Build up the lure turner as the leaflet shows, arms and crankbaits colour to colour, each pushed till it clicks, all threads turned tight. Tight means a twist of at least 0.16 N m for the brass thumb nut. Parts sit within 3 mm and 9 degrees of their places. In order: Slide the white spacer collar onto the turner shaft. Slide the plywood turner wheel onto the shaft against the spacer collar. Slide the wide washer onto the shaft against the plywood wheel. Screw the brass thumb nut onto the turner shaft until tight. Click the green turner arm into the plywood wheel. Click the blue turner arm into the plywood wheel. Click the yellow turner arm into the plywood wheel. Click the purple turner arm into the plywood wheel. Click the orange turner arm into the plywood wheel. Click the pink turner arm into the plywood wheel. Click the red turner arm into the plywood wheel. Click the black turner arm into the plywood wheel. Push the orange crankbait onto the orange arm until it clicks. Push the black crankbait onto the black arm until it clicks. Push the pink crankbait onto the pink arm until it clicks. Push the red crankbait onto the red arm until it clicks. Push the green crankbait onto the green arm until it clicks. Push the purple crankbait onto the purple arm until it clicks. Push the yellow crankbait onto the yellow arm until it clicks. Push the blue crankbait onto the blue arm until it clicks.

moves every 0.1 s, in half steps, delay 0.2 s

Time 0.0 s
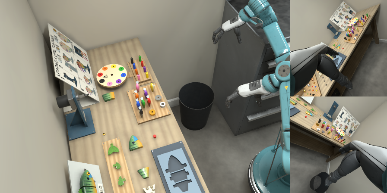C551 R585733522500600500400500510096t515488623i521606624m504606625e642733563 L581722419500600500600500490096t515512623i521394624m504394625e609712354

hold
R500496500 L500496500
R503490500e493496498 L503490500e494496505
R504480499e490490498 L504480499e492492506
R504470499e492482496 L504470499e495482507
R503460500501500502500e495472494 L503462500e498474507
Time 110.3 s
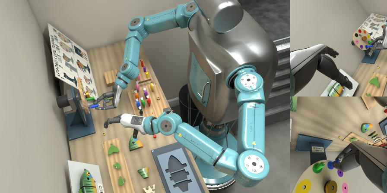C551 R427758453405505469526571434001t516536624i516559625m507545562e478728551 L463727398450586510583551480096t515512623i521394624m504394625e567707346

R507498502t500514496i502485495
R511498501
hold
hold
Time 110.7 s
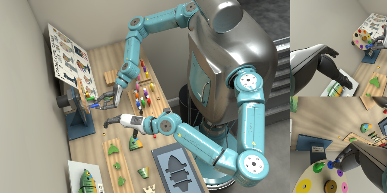C551 R429758453405505469526571434001t516536625i516559625m507545562e478729552 L463727398450586510583551480096t515512623i521394624m504394625e567707346

hold
R500502500498500501500
R498504501498500504500
R495506504498498507500
R494504502
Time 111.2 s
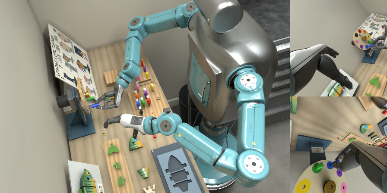C551 R429758453405504469525570434001t516536625i516559625m507545562e479729552 L463727398450586510583551480096t515512623i521394624m504394625e567707346

R492502499
R490500498
R490500498
R490500498
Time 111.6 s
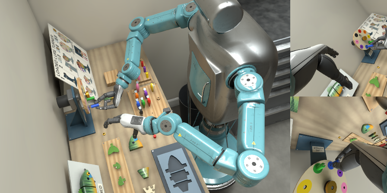C551 R427759453405501468524571433001t516536625i516559625m507545562e479730553 L463727398450586510583551480096t515512623i521394624m504394625e567707346

R490500498
R492500496
R492500496
hold
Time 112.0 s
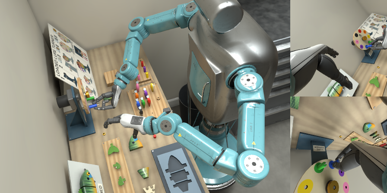C551 R425759453405502468524571433001t515536625i516559625m507545562e478729552 L463727398450586510583551480096t515512623i521394624m504394625e567707346

hold
hold
R492500499t502517493i503483493m500500501
R486500499t503526489i505474488
